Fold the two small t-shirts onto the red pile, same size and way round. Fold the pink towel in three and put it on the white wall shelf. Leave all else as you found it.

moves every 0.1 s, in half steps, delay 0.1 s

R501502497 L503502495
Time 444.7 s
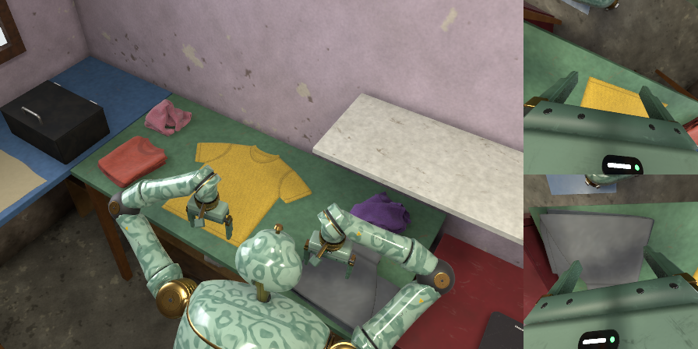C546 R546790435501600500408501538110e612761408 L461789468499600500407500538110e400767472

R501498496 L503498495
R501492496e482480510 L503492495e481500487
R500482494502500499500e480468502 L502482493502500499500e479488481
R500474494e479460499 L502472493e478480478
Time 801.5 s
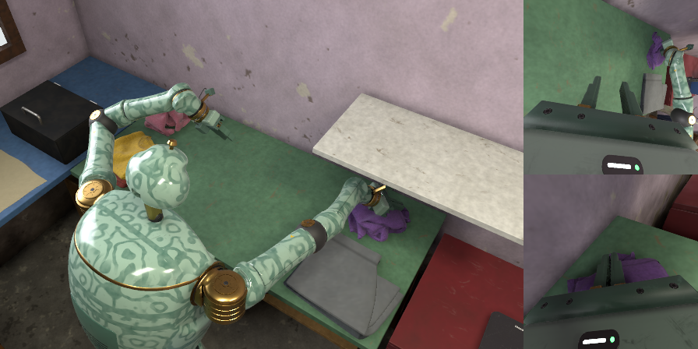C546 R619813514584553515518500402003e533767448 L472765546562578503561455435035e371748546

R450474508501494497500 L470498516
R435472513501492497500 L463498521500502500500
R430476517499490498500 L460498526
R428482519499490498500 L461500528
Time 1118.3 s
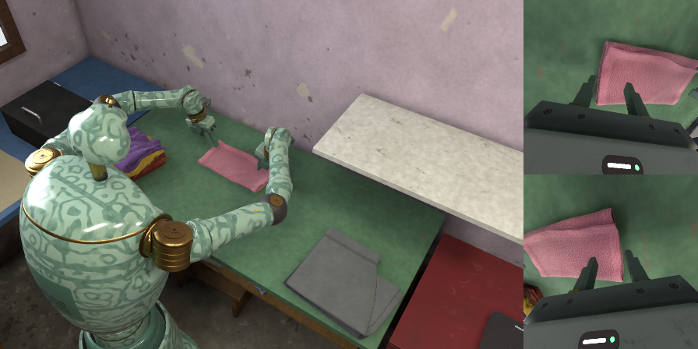C546 R501812552481596522581528449049e506762468 L450813588527596490578472445050e369748565

R494528500498500501500 L503526497499500503500
R497522499498500501500 L501520497
R500514500 L499514498
L500506500
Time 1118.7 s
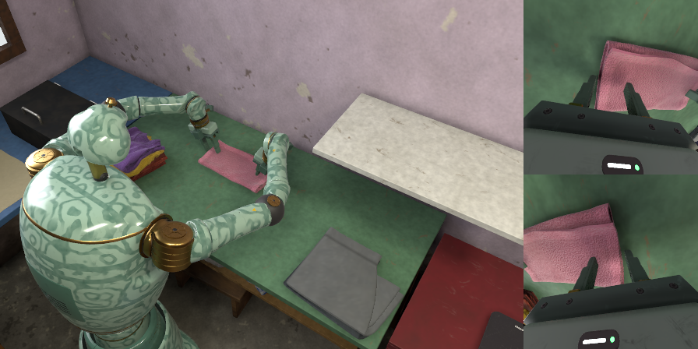C546 R500818552480596520581527448049e504765469 L450820587526596489579473445050e372752563

hold
hold
hold
R498500501
L499500498
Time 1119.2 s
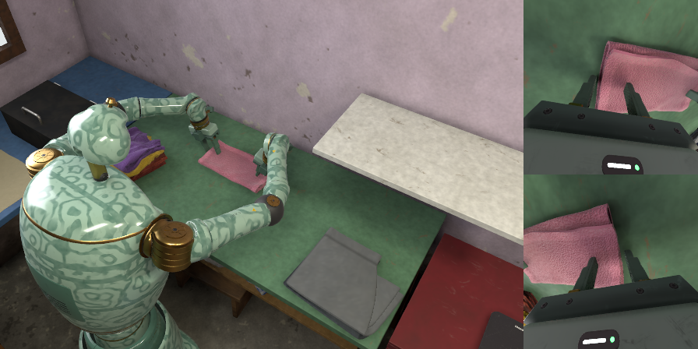C546 R500819553480596520581527448049e504765469 L451821587526596489579473445050e372752563

R497502499 L499502498
R499502498 L499502498
R500504500 L500502500
R500504500500500500503 L502502499
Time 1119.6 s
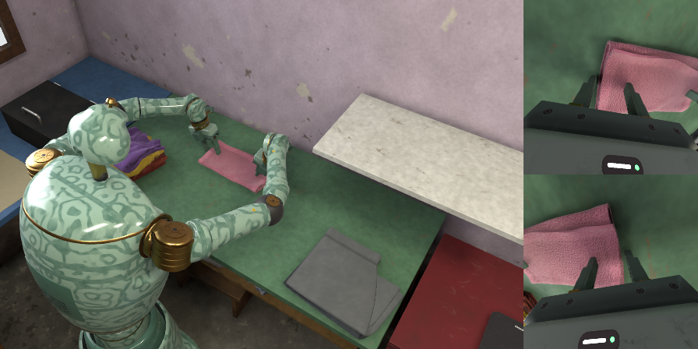C546 R500820553480596520581527448049e504765469 L450821587526596489579473445050e372753563

R500502500500500500503 L502502499
R499502498500500500503 L500502500
L500504500
hold
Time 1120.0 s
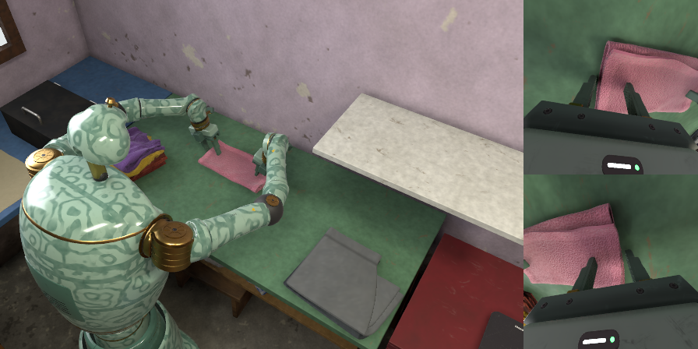C546 R500819553481596520581527448051e504765470 L451822587526596489579473445050e373753563

R500504500501500502493 L500502500500500500494
L501502497
R498504501500500500490 L503502497499500498490
R496504501500500500490 L503502497499500498490
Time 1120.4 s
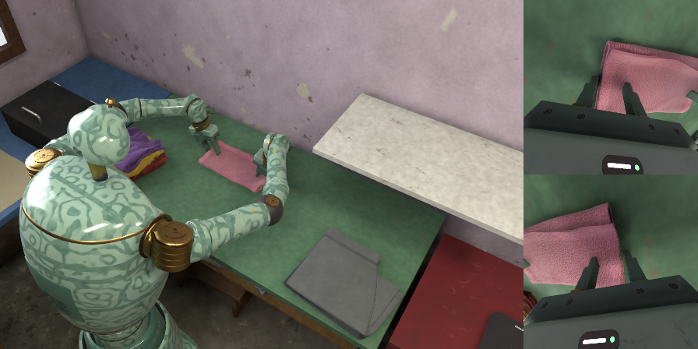C546 R500820553480596520581527448035e504765470 L451822587526596489579473445034e373753563

R496500501500500500496 L504500499500500500496
R495500504
R495502504500500500490 L503502497500500500492
hold
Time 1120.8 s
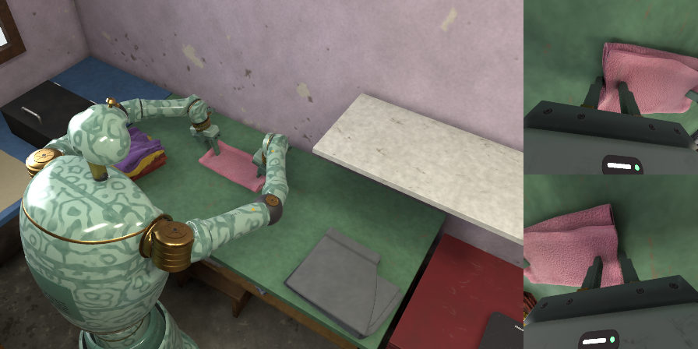C546 R499820553480596519581527448023e503765470 L452822586526596489579472445023e374754562

R496502501500500500493 L501502497500500500494
R494502502 L503502497
R496504501500500500491 L503504497500500500491
R495504504500500500491 L505504496500500500491
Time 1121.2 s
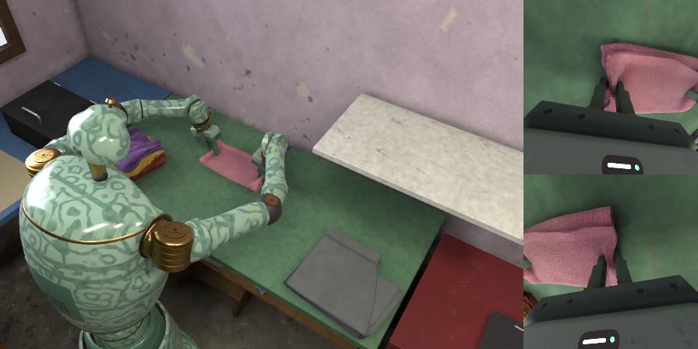C546 R498820554480596520581528448011e503765471 L453822586526596488579472445013e374754562

R496506501500500500494 L501506497501500502494
R498504501500500500495 L500504500501500502494
L500506500501500502495
L500506500499500503495
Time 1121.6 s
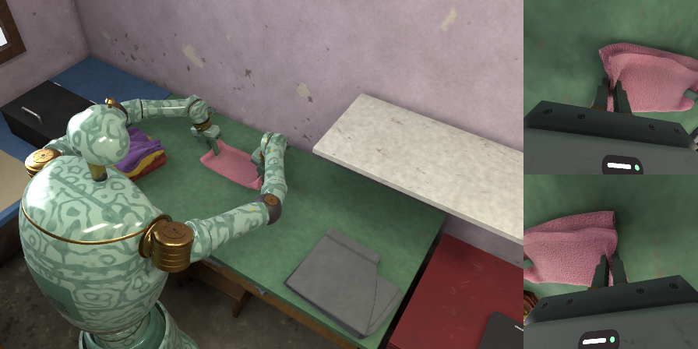C546 R498819554480596520581528448008e503765471 L453822585526596489579472445010e374753562

L498508501501500502495
hold
hold
hold
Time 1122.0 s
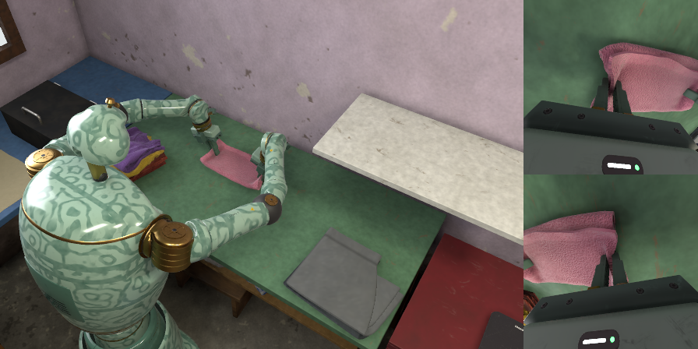C546 R498819554480596520581528448008e503765471 L453822585526596489579472445010e374753562

hold
R500498500 L499500503497502499500
R500490500501498504500 L499490503497502497500
R500480500504498505500 L498478501496500495500
R499468498506500506500 L498466501496500493500
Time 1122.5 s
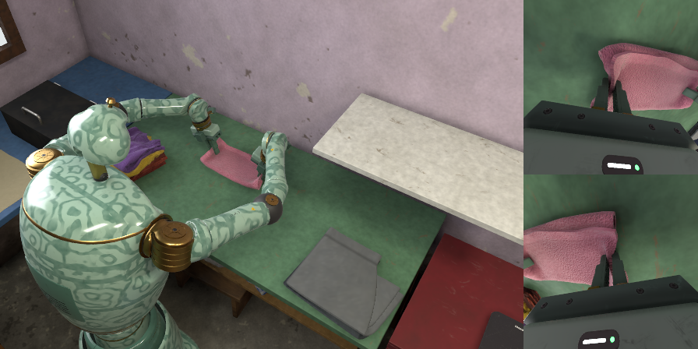C546 R498818554478595521580530449008e503765470 L453820585528595487578470445009e374753563

R499460498507500508500 L497460499495502491500
R500462500505500509500 L497460499495502491500
R500468500504498507500 L498466501496500493500
R499472498504498505500 L500470500496502493500
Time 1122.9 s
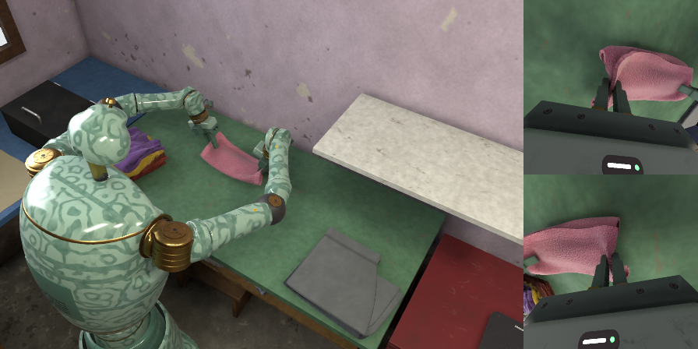C546 R498810554473593525579536450008e505763469 L453812586534593484576463446009e370750564

R501476497504500505500 L499478498498502494500
R500482500503500503500 L497484499499500496500
L498490501
R499498498
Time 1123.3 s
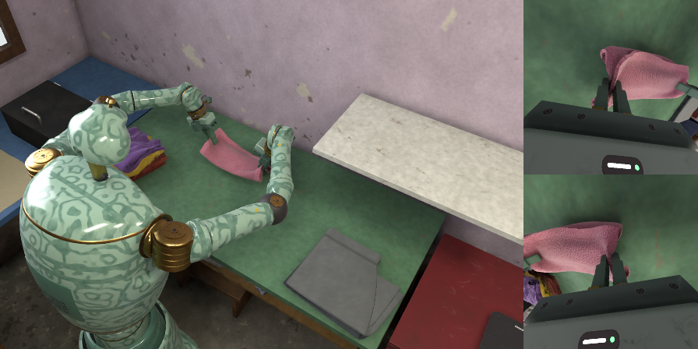C546 R498806554470592527578540451008e507761467 L453808586536591482574460446009e367749565

hold
hold
hold
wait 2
R497484499502500499500 L499484496502500499500
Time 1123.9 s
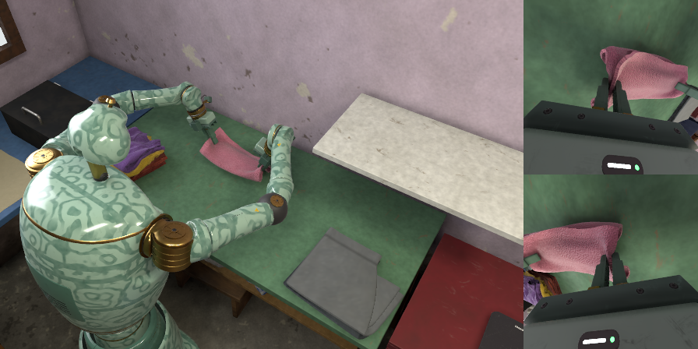C546 R498806554470592527578540451008e507761467 L453808586536591482574460446009e368749565

R496466499503500497500 L498466494506500498500
R495446497506502494500 L498446492508500498500
R492434496508502493500 L498434492510498497500
R492428496508500491500 L499428490510498497500
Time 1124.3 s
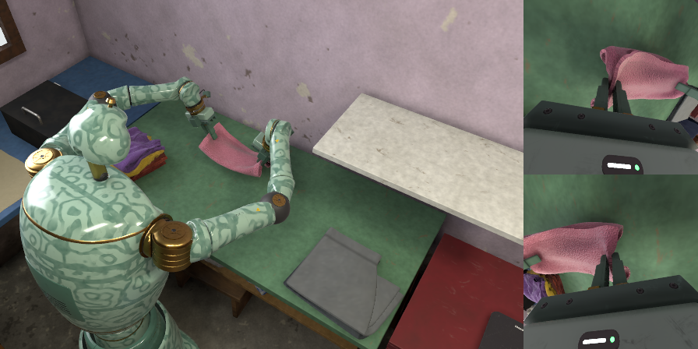C546 R497797554474592530579538452008e508759466 L453799585538592487574462445009e365745566

R492428496506500492500 L499428490511500496500
R492428496506500494500 L497430490510500497500
R492428496506500494500 L497430490510500497500
R492428494506502494500 L495428491510500497500
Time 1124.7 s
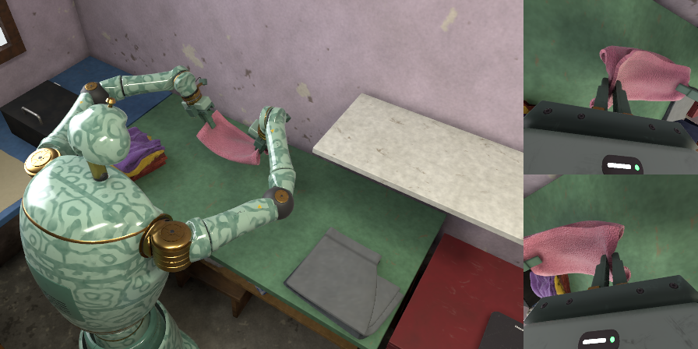C546 R496781553480591535581536454007e511751464 L453783583540591494574464443009e361736566

R492428494504502494500 L495428491508500498500
R492428494504500494500 L494428489506500500500
R490428495504500494500 L494428489508500499500
R491428492504500492500 L494428489508500499500
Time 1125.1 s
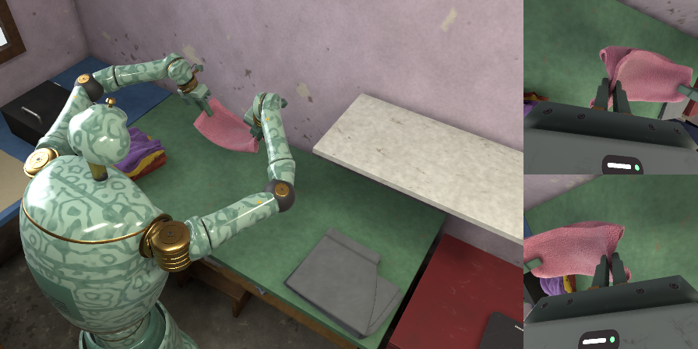C546 R494766552484591538582534454007e511743464 L452767581541591500574467441009e359727565

R491430492504500492500 L493430492508500499500
R492436494504500494500 L495436491506500498500
R494444494503500497500 L495446491506500498500
R494458496503500497500e495482504 L496458495
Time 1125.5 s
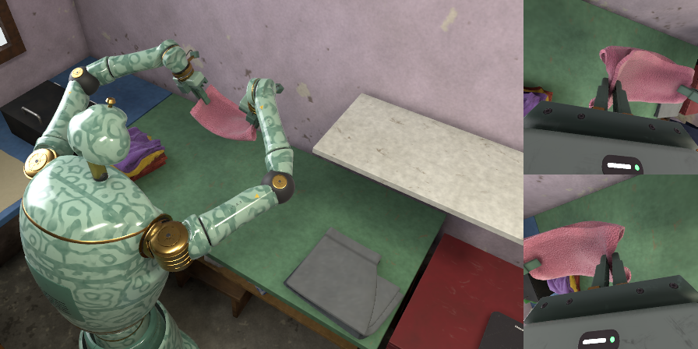C546 R492751551489590541584531455007e510734464 L451753580542590505574469440009e358719563

R495472497 L497472497504502501500
R497486499 L497486499
L497494499
hold
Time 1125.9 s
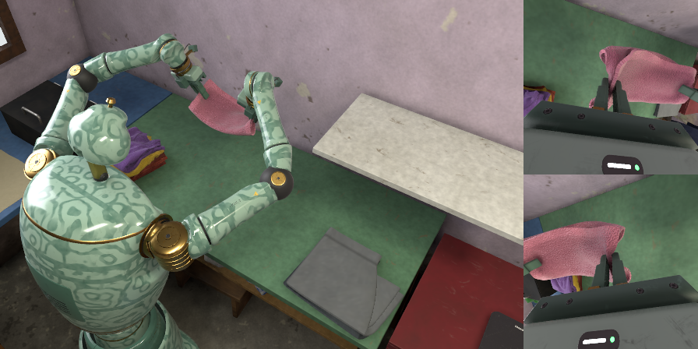C546 R492746550490590542584530455007e509730464 L450748579542590507573470439009e358715562

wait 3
R499498498
R499490498e499486496 L499490498e499492498
R499476496501500497500e493468492 L499476496502500499500e499482492
R498462494e491454490 L496462495e499468490
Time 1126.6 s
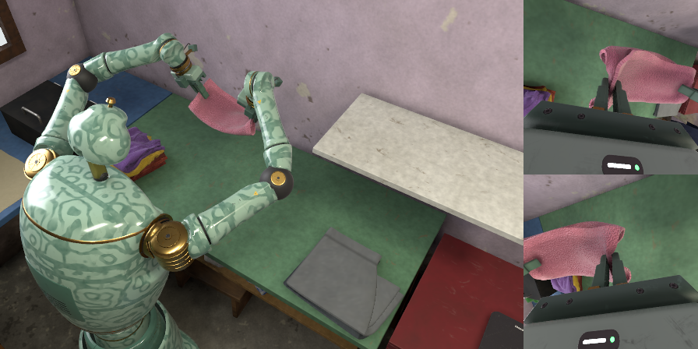C546 R492745551490590542584530455007e509729464 L450747579542590507573470439009e358715561

R496452495e486446490 L496454495e501460485
R497446499e483440493 L499448498e505454484
R500446500e483438493 L499446498e505450482
R499454498e485448492 L497454499e503456484
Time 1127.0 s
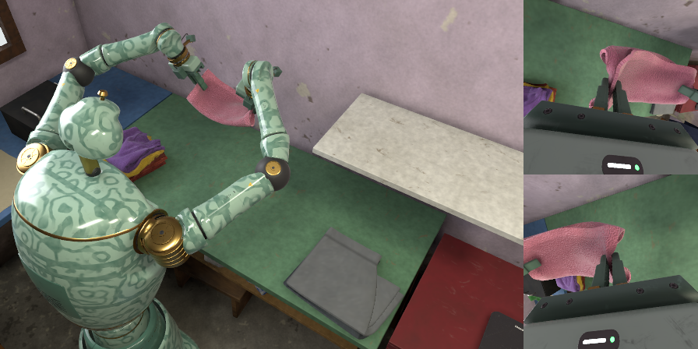C546 R491735550491590542584530455007e506717462 L450737579543590508573470439009e358706558

R499456498e486450494 L499456498e504458486
R500456500e486450494 L500456500e504458486
R499456498e486450494 L500456500e504456486
R499456498e486450494 L499456498e504456486
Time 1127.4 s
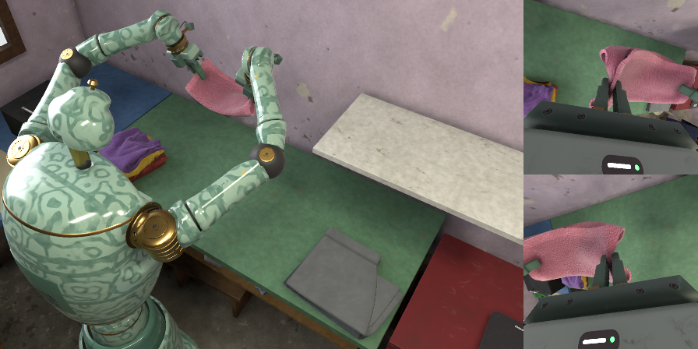C546 R491725550491590542584530455007e503705461 L450727579543590507573470439009e359696555

R500456500e486448496 L499454498e504456486
R500458500e486450496 L500458500e504458486
R500456500e486450496 L501458502e505458488
R502460499e487452498 L500460500e505458488
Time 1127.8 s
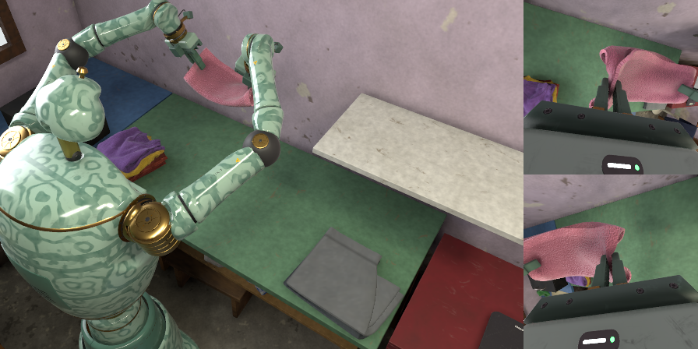C546 R491715550491590542584530455007e499694460 L450717579543590507573470439009e360686552

R500468500e491456497 L500468500e503462491
R500480500e493468498 L500480500e503474495
Re497484499
L499500503
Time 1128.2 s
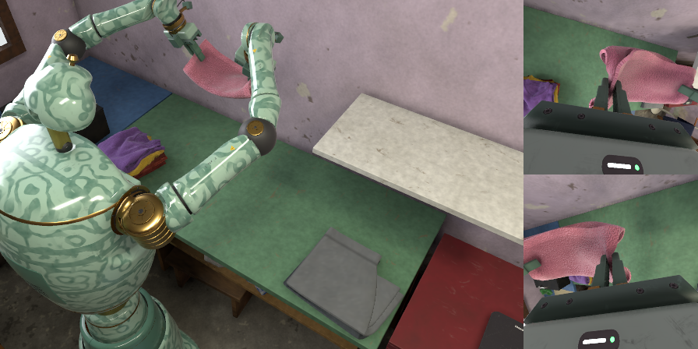C546 R492708550491590542584530455007e497684459 L450710579543590507573470439009e361678550

hold
hold
R497496497500500500500
hold
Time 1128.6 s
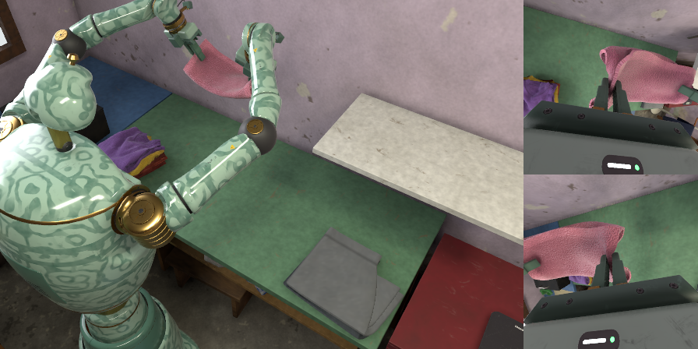C546 R492709551491590542584530455007e497684459 L450711580543590507573470439009e361679550

R500498500 L499498498
hold
L499498498
hold
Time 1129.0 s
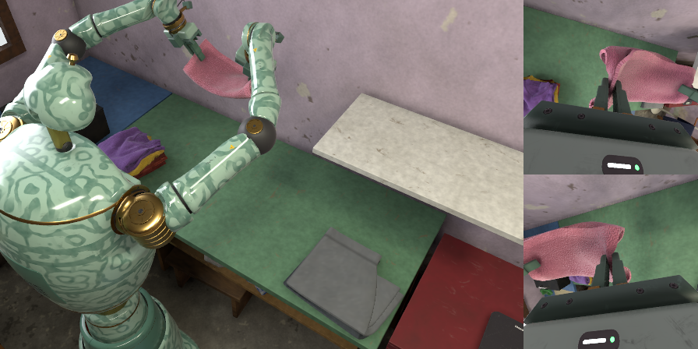C546 R492709551491590542584530455007e497684459 L450710579543590507573470439009e361679550

B500499500
B500495500
B501489500
B501482500
B501477500
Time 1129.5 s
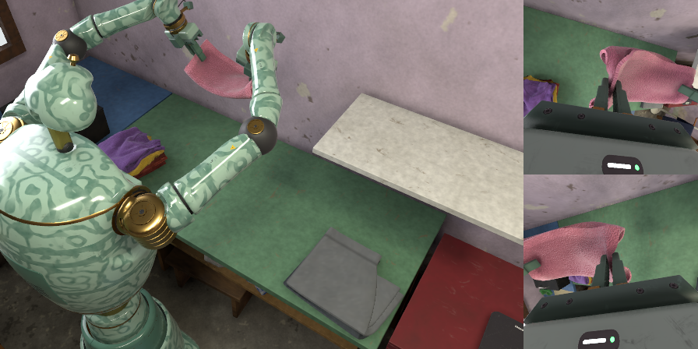C546 R493709550491590542584530455007e499684458 L452710578543590507573470439009e363679548

B501471500
B502466500
B502461500
B502457500
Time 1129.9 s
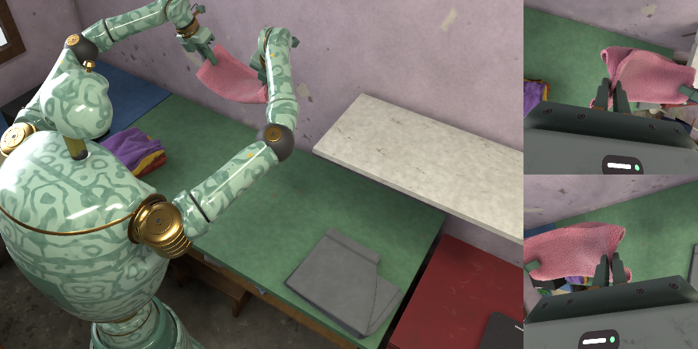C546 R504708543491590542584530455007e510684451 L462710572543590507573470439009e374679542

B502453500
B503449499
B503446499
B503443500
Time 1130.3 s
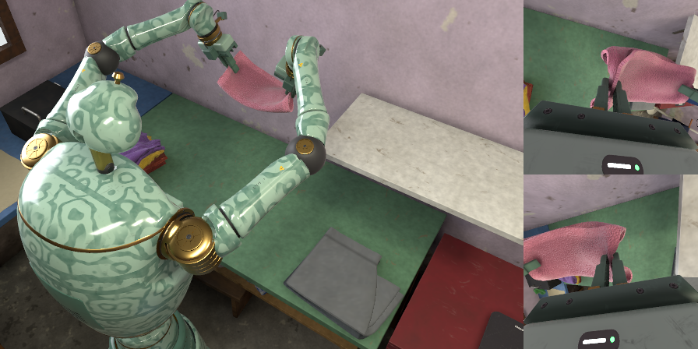C546 R522708532491590542584530455007e527684441 L481710561543590507573470439009e392679531

B503440500
B503439500
B503439500
B503438500
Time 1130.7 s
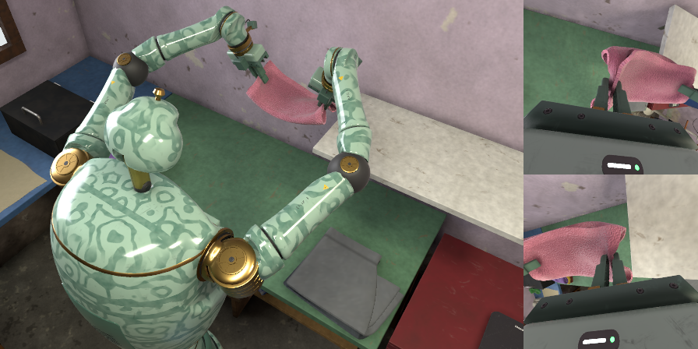C546 R545709518491590542584530455007e550684427 L504710547543590507573470439009e415679518

B503438500
B503437500
B503438500
B503440499
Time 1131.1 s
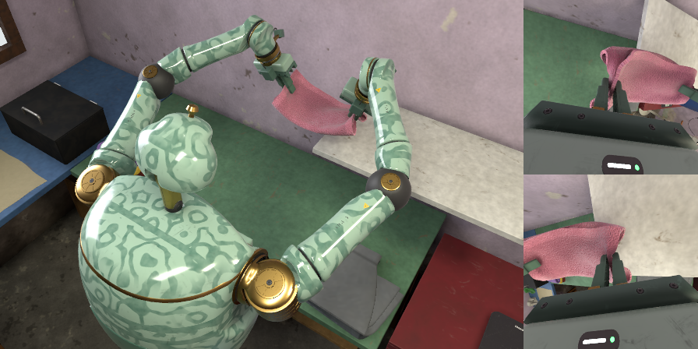C546 R563706505492590542585528455007e574684412 L522709533544590507573469439009e440679503

B504442498
B503445500
B502451501
B502455501
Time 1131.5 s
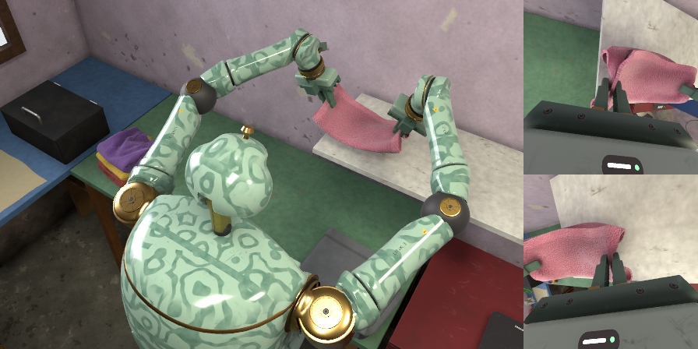C546 R592708490491590542584530454007e597685398 L550710519542590507573471439009e465679488

B503457501
B503460500
B502467499
B500474497
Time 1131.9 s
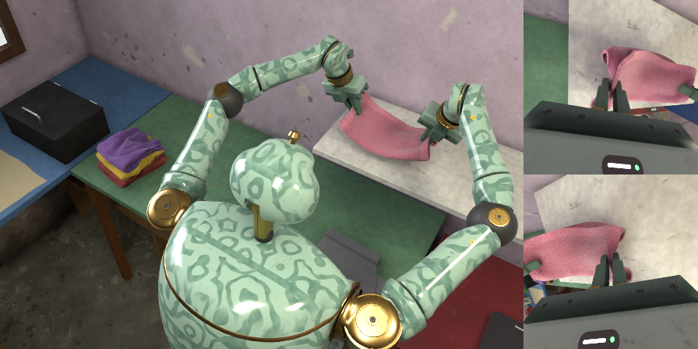C546 R609710484490590542584530455007e616685386 L568711512542590507574470439009e478678479

B500482495
B501485500
B501489502
B501493501
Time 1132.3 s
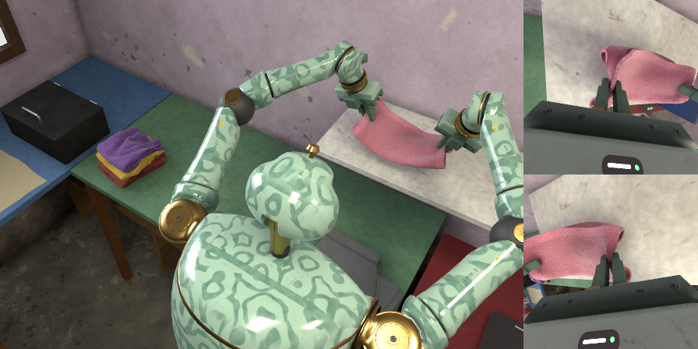C546 R617708476491590542584530454007e624685380 L575710505543590507573470439009e487678474

hold
R498502494
hold
hold
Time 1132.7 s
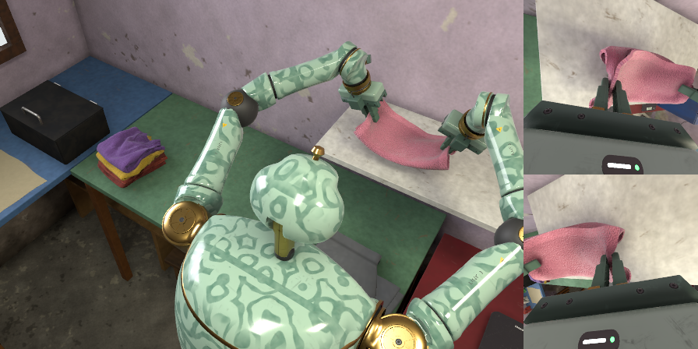C546 R618708475491590542584530454007e625685379 L576710504543590507573470439009e488678473

hold
hold
hold
hold
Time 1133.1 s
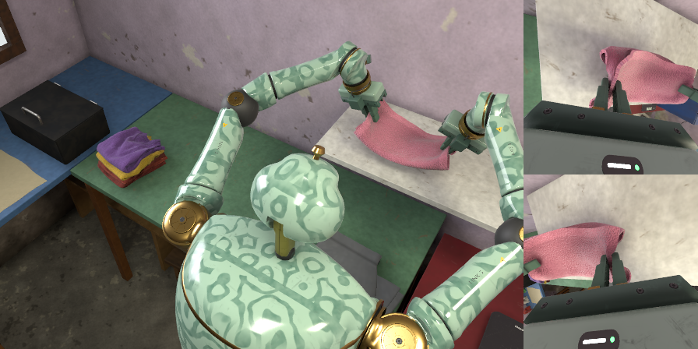C546 R618708475491590542584530454007e626685379 L576710504543590507573470439009e488678473

R500502494
hold
R500502494 L500502494
R501508496 L501506496
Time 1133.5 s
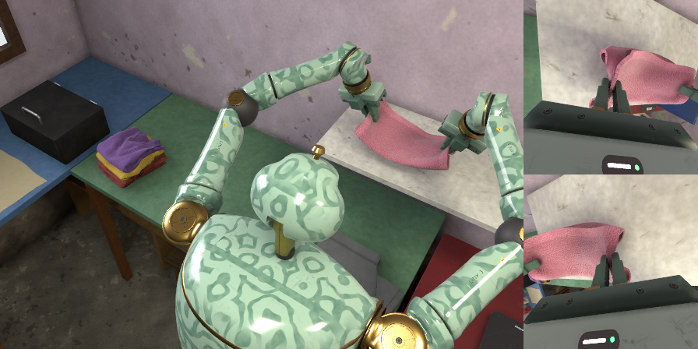C546 R618708475491590542584530454007e626685379 L576710504543590507573470439009e488678473

R501512496 L501510497
R503514495 L503512495
R503514495 L503512495
R503512495 L503512497500500500500
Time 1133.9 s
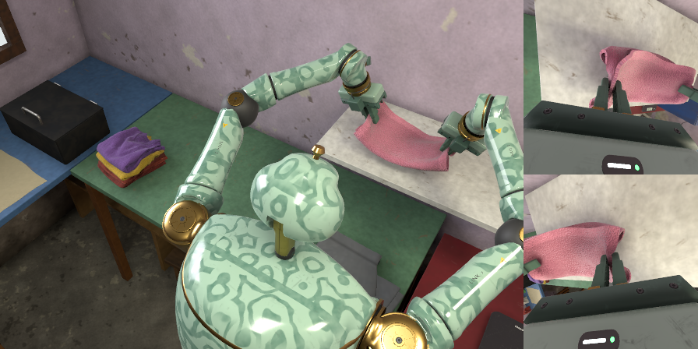C546 R618710475491590542584530454007e626686379 L577712504543590507573470439009e488678474

R501512496501498502500 L503512497
R501512497 L503512497
R503512497 L503510497
R503512495 L503510497
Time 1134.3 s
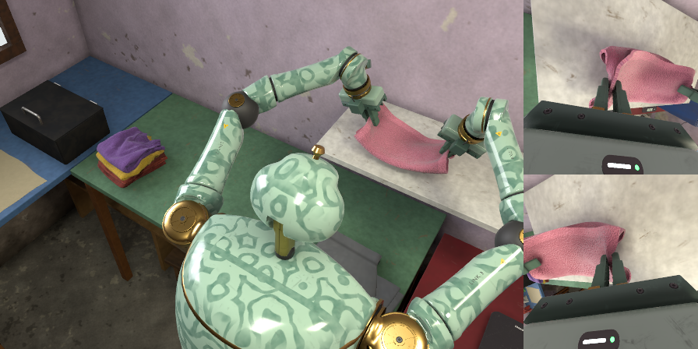C546 R619712475490590542584530455007e626687379 L577714504543590507573470439009e489680474

R503514495 L503512497
R503514497 L501512497500502500500
R503512497501498502500 L501512497
R503512497 L502510499497500499500
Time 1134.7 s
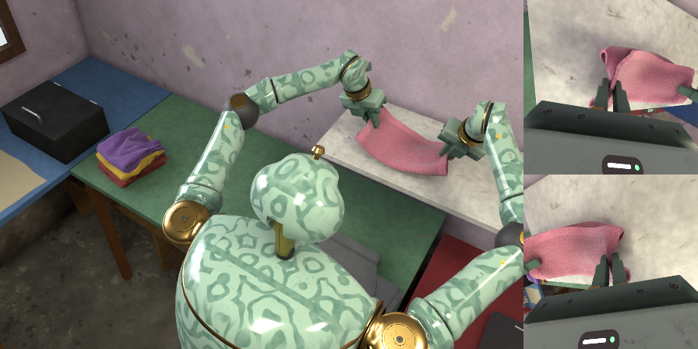C546 R619715476490590542584530455007e627689379 L578716504543590507573470439009e489681474

R503512497 L502510499
R503512497 L502510499
R503512497 L502510499
R504512499501500502500 L502512499
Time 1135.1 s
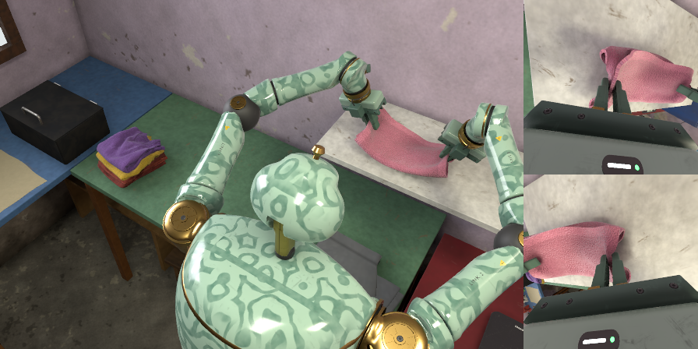C546 R620717476489590542584531455007e627690379 L578719505543590505573468439009e489683475

R504510499 L502512499500502500500
R504510499501498502500 L503510501498502501500
R504510499 L504508501
R506510498501500502500 L504508501499500498500
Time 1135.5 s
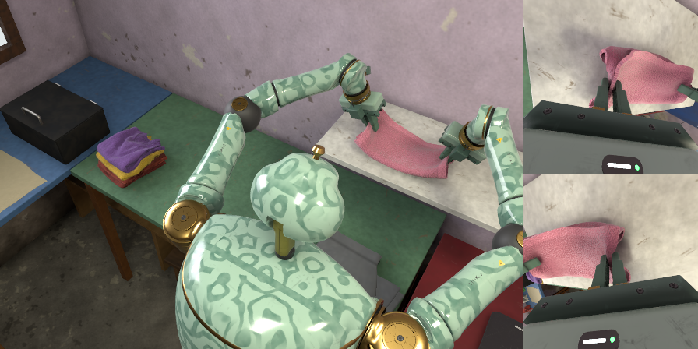C546 R621719477488590542584532456007e627691380 L579721507543590504572468439009e490684475

R506510498501500502500 L503510501499500498500
R504512499 L501510502
R504512499501498502500 L502510499498502501500
R506510498 L502510499
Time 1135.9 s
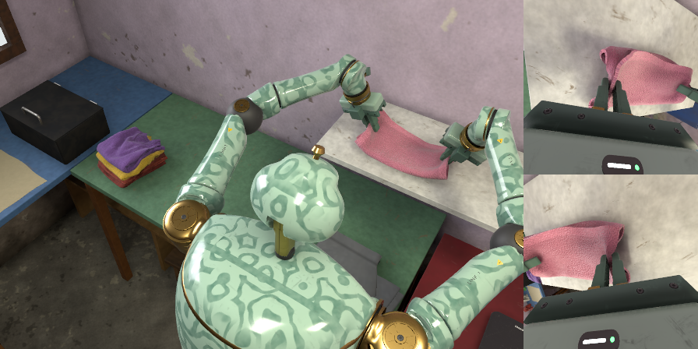C546 R622721478487590542584533456007e626692381 L579723508544590504572467439009e491685475

R506510498499500503500 L502510499
R504510499 L502508499498500501500
R501510497501500502500 L503508501
R503512497501500502500 L503510501
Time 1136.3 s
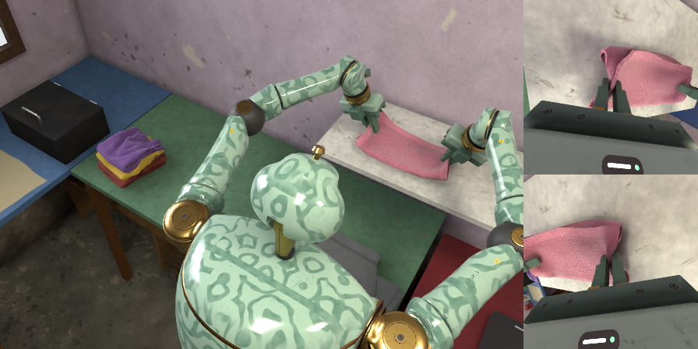C546 R623723479485590541583534456007e626693383 L580725509544590502572466440009e493687475

R505512496 L502510499499502498500
R503512497499500503500 L500510500497502499500
R503512497 L500510500
R503512497499498503500 L502510499498500501500
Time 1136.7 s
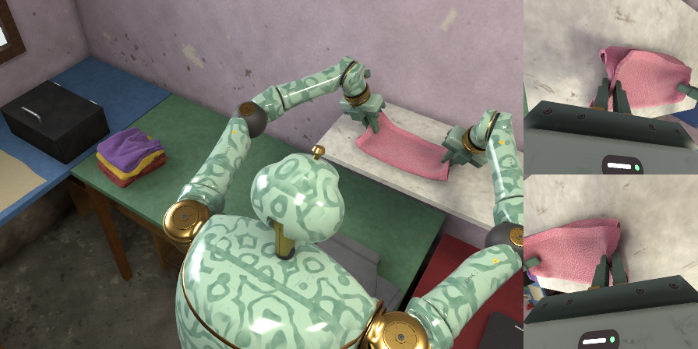C546 R624725480484590540583535456007e625694384 L580727510544590500572465440009e494688475

R503512497 L502510499498500501500
R503512497499500503500 L501510497498500501500
R503510497 L499510498498500501500
R503510497501500502500 L499512498496502501500
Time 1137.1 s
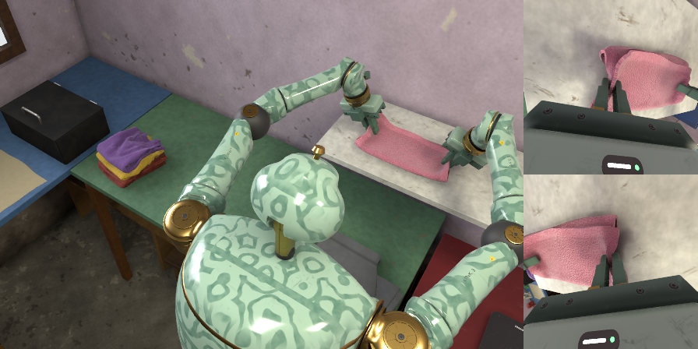C546 R625727481482590539582535456007e624695385 L581729511543590499572464441009e496689474

R503512495499500503500 L500512500
R503512495499500503500 L499510498
L499506496500500500500
hold
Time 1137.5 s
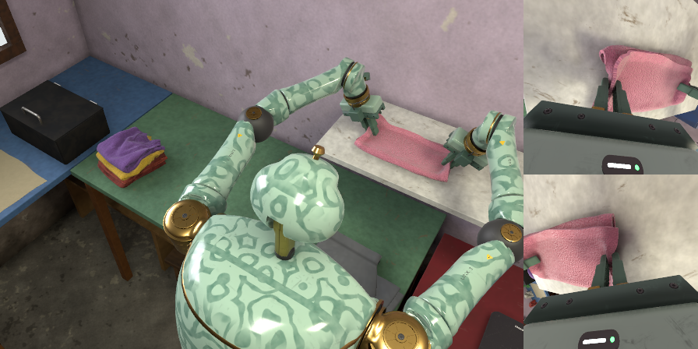C546 R625729481481590538582537455008e623695387 L581731512543590497572464441009e498690474

hold
hold
R500506494500500500510 L500502494500500500510
L500500494500500500508
